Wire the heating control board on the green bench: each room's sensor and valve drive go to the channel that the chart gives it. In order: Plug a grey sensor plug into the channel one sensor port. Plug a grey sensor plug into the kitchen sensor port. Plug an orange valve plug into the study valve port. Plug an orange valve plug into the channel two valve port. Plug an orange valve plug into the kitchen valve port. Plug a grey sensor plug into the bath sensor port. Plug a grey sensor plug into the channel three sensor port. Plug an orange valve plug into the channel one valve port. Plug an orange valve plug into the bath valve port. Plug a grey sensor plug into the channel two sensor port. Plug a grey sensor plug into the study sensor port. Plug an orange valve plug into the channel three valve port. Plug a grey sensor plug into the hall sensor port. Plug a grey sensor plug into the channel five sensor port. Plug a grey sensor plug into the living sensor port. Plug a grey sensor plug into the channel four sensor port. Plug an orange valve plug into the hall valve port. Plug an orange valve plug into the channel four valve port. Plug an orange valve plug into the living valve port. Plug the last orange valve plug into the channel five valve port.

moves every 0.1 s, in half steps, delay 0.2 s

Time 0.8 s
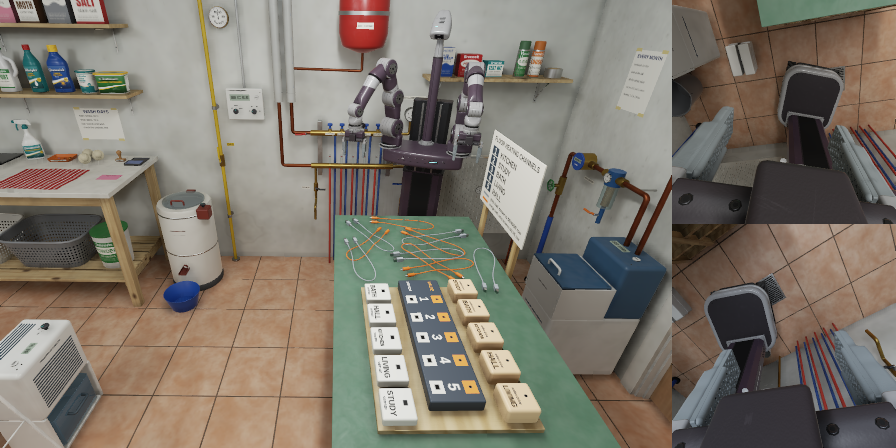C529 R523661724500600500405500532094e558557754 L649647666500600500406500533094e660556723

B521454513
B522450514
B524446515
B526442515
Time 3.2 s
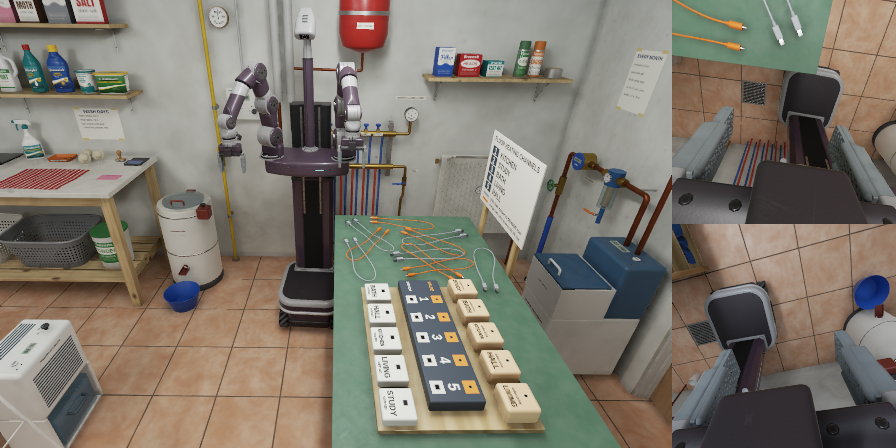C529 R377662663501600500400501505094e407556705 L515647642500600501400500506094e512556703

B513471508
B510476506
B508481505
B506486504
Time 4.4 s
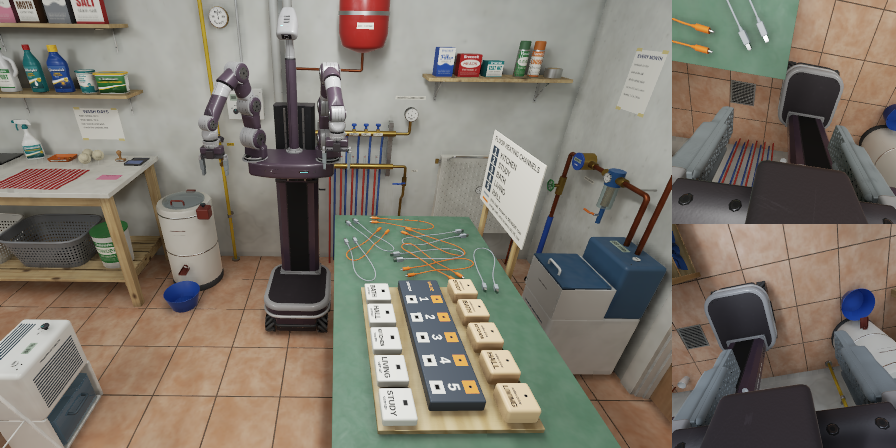C529 R362661653500600500400500501094e387556695 L500647638500600500400500502094e492556697

B509500500
B517500500
B525500500
B532500501
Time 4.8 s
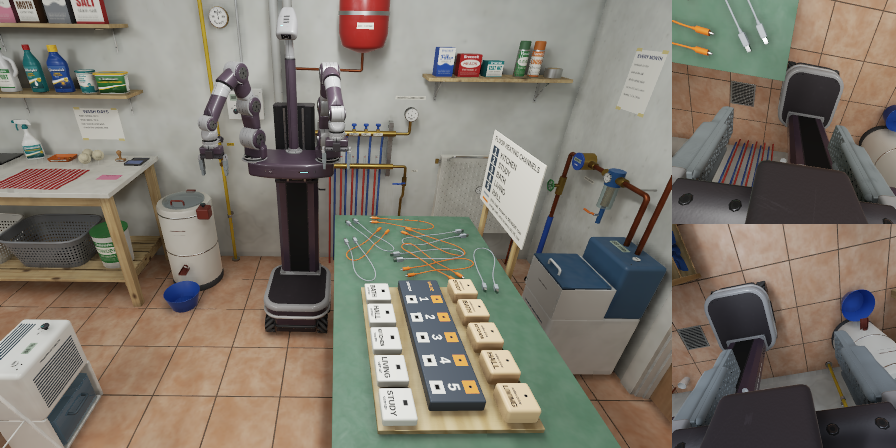C529 R362661652500600500400500501094e387556694 L500647636500600500400500502094e491555695

B539500501
B546499500
B552499500
B557500501
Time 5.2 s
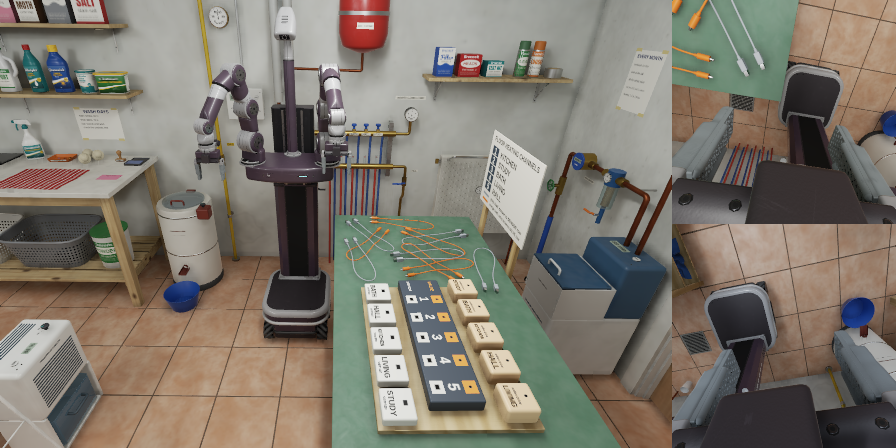C529 R362661639500600500400500501094e387556681 L500647624500600500400500502094e491556682

B562500501
B566499501
B569499501
B572500501
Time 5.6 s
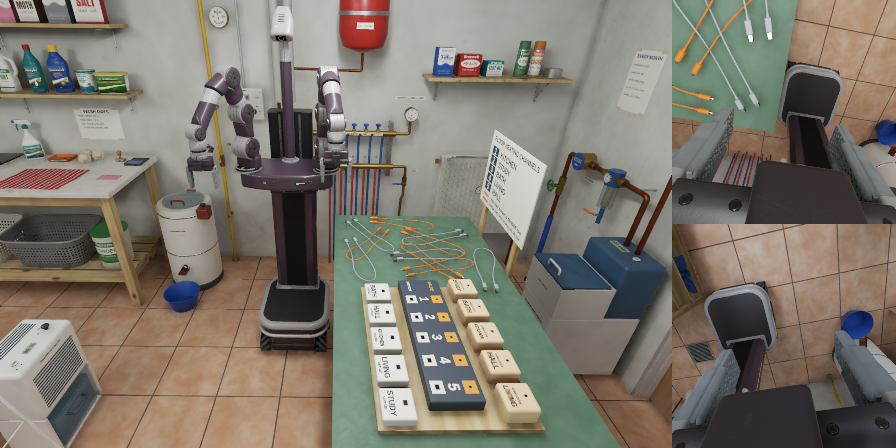C529 R361661612500600500400500501094e386556657 L499647596500600500400500502094e491555659

B574500500
B574500500
B573499501
B572499501
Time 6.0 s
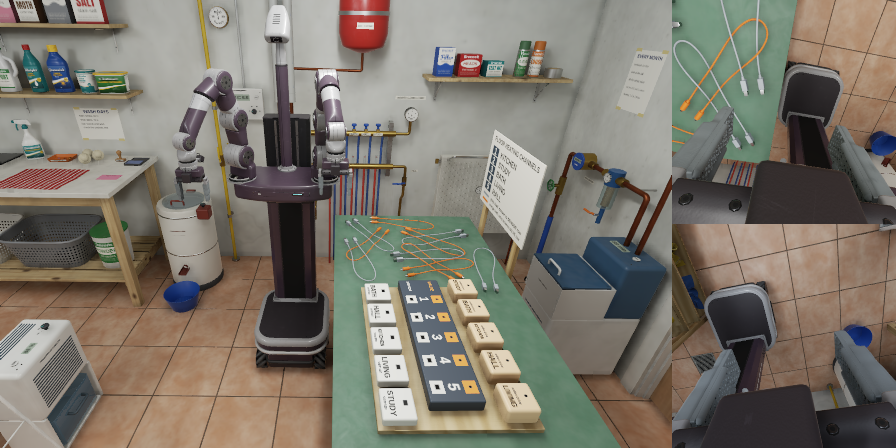C529 R361661581500600500400500501094e386556626 L499647566500600500400500502094e490555629

B569500501
B567500501
B564500501
B559499500
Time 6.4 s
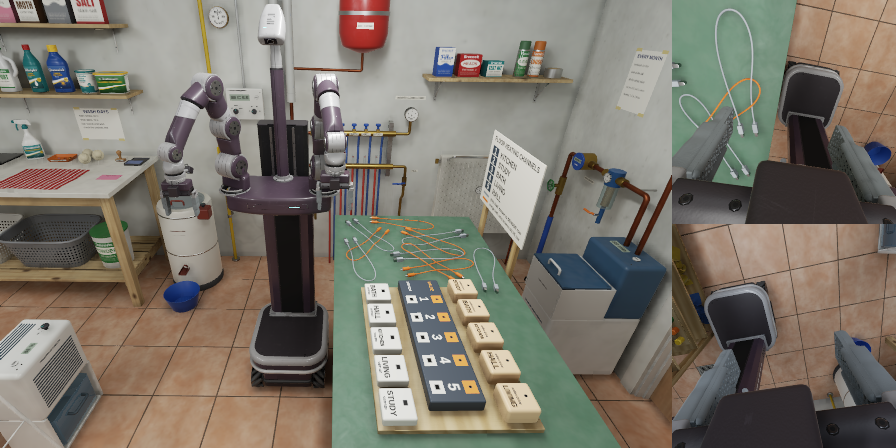C529 R360662550500600500400500500094e385556596 L498647535500600501400500501094e490556598

B554499500
B548500501
B542500501
B535500500
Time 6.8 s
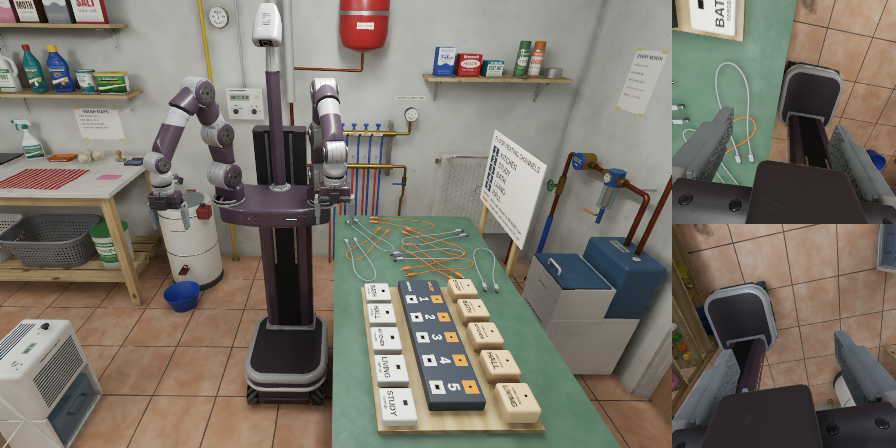C529 R360662525500600500400500500094e385556571 L498647511500600501400500501094e489555573

B528500500
B520500500
B512500500
hold
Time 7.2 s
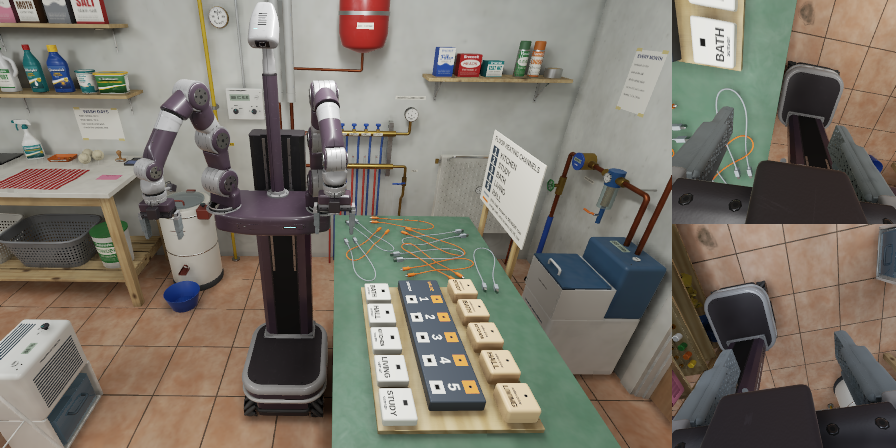C529 R360662511500600500400500500094e385556555 L498647497500600501400500501094e489555558

hold
hold
hold
hold
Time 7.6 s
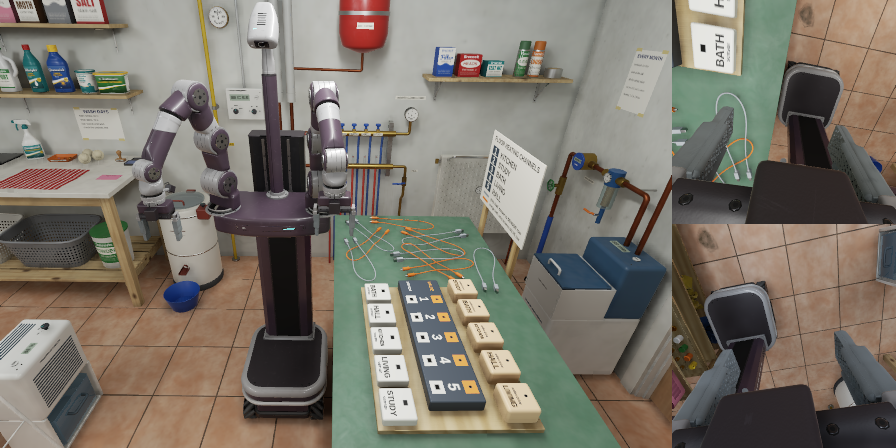C529 R360661510500600500400500500094e385556552 L498647496500600500400500501094e489555555

L521504503497484499460
L546508509492468498460
L564510516486456497460e504494514
Re498496497 L574512517485448498472e507492512
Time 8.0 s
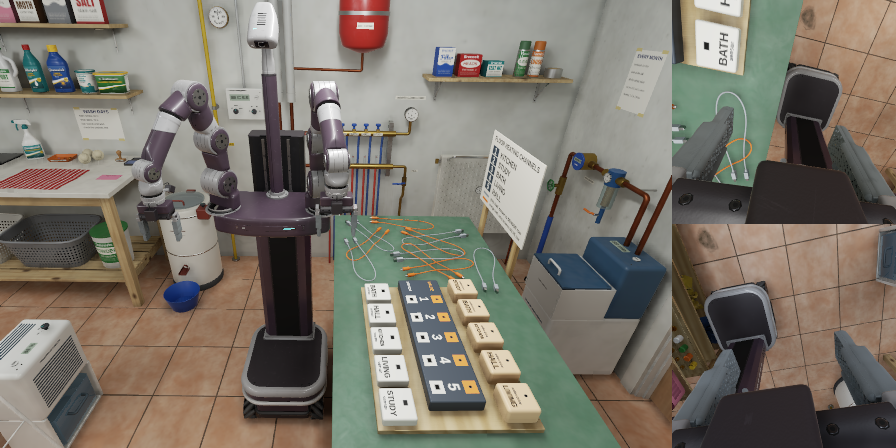C529 R360662509500600500400500500094e385556552 L501648496500600499400500493079e489555555

L581514515483444499500e507496507
L583516516483442499500e509502506
L584514518482442502500e509502504
L584514518482442502500e515502498
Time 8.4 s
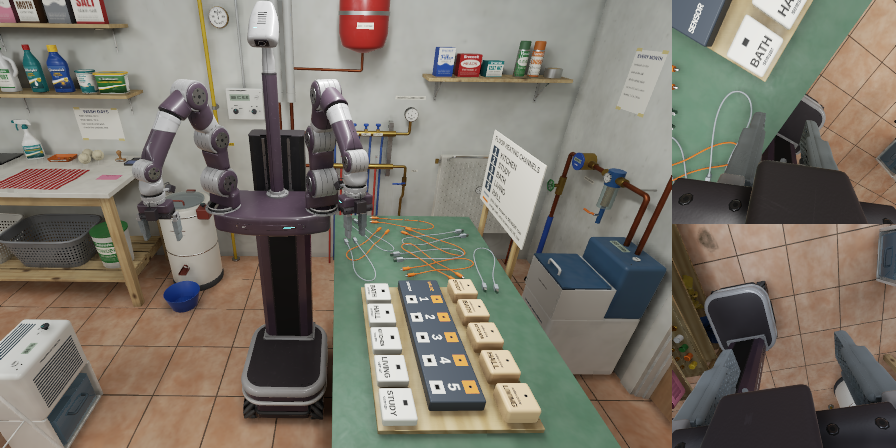C529 R360661510500600500400500500094e385555551 L517651498502599488410497457036e491555557

L584514518482442505500e519504493
L584514518482442505500e525506491
L584514518481442507500e530506491
L584514518479444508500e536508489
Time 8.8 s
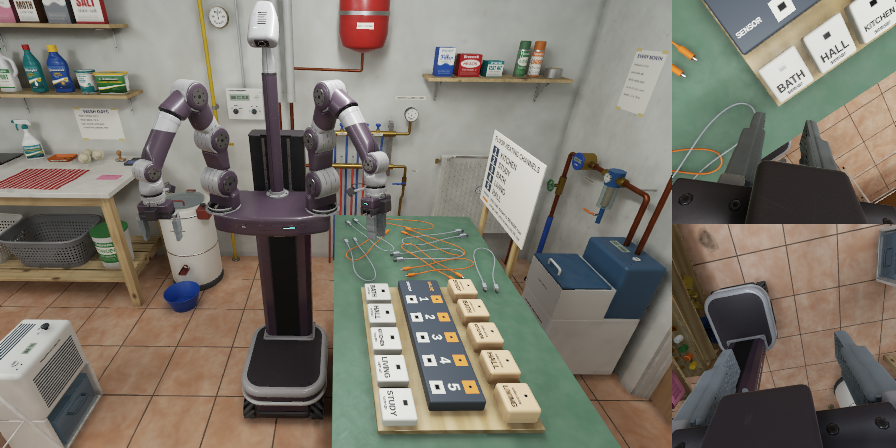C529 R360661510500600500400500500094e385555551 L532653501505597478431488428036e495555556

L584514518480444510500e541510491
L584514518479444511500e547512492
L584514518478444514500e551516494
L584514518476444515500e554518496
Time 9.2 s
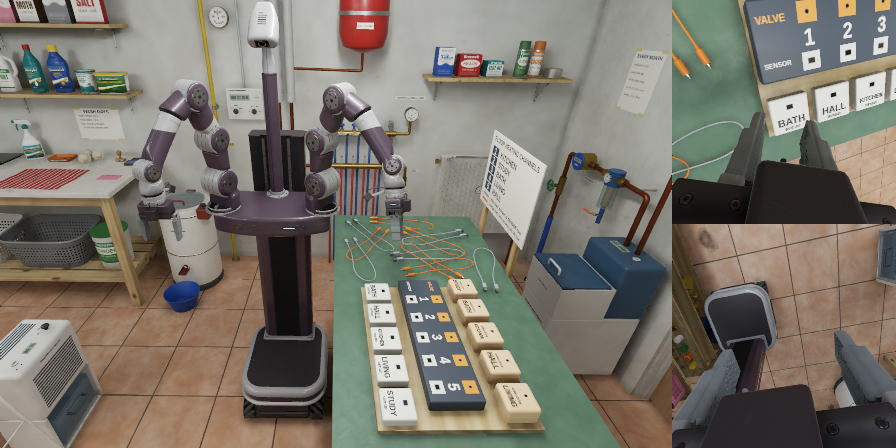C529 R360661510500600500400500500094e385556552 L552657504509594466472470409036e502557554

L582514517477446517500e557520500
L582514517478448518500e559524500
L583514516477448519500e561528504
L583514516475448520500e563530506
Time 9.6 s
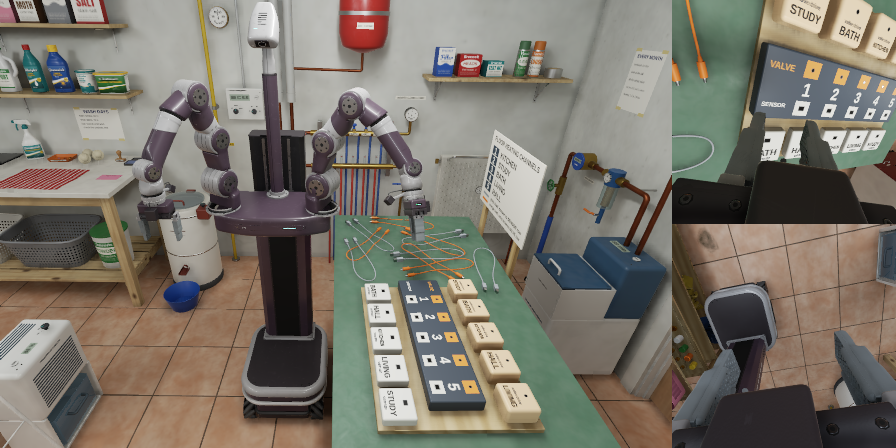C529 R360661510500600500400500500094e385556552 L567660507513589457508456411036e514561553

L582512517474450523500e563532510
L582512517473450524500e562534513
L583512519473450524500
L584512518472452527500
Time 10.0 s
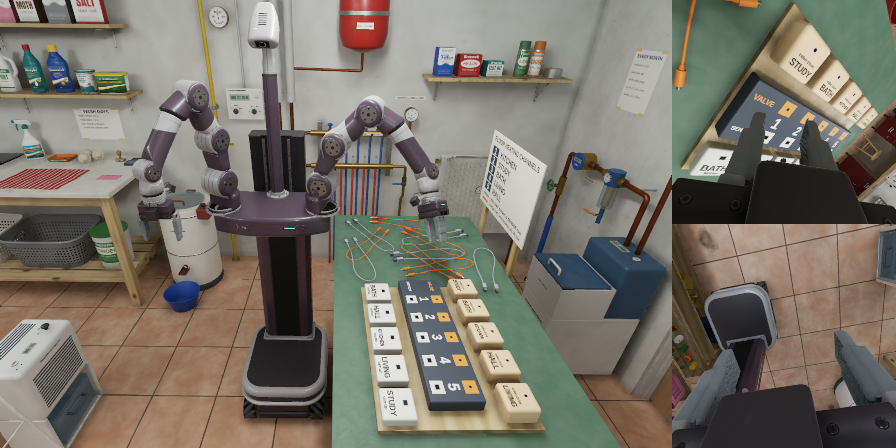C529 R360661510500600500400500500094e385556552 L587663511516583446551447433036e527567554

L582512517473454529500
L582512517471454530500
L581516515471454530500
L576524516473456531500
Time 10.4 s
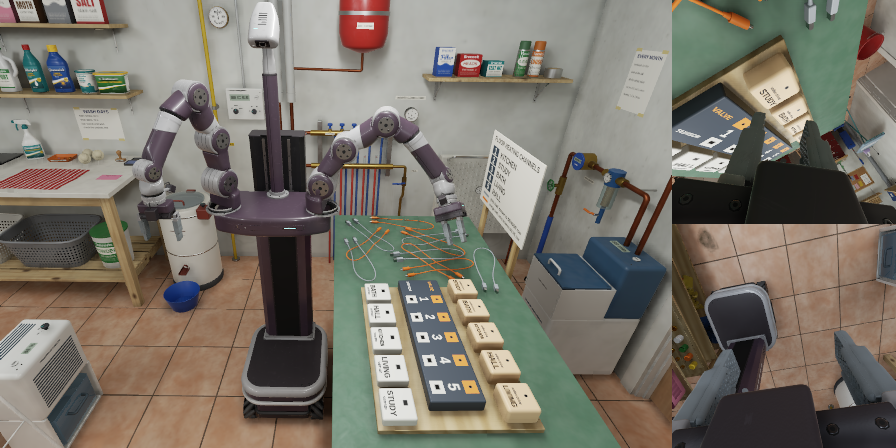C529 R360661510500600500400500500094e385556552 L604667514519576437580451465036e540576557

L571536515471458533500
L560548512469460534500
L548558508469462534500
L535562506473464531500
